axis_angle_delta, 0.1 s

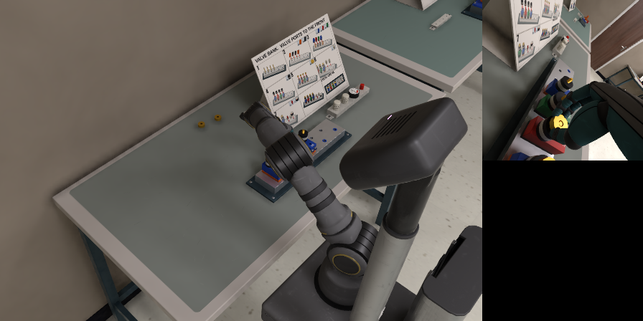R 484 -248 119, 1 -1 -100, -18 -98 1, 15, tips 8 26 103, 20 50 104, 5 58 105. Base. Camera -187 634 1173, 48 -51 -71, -72 -69 0

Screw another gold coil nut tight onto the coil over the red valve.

position: -0.2 0.0 0.2; rotation: 0.59 0.37 -0.72 0.3; gripper: 0.1; thumb: 0.2 0.4 -0.1; index: 0.0 -0.1 0.0; middle: 0.1 -0.3 -0.1
base: 0.0 0.0 0.0
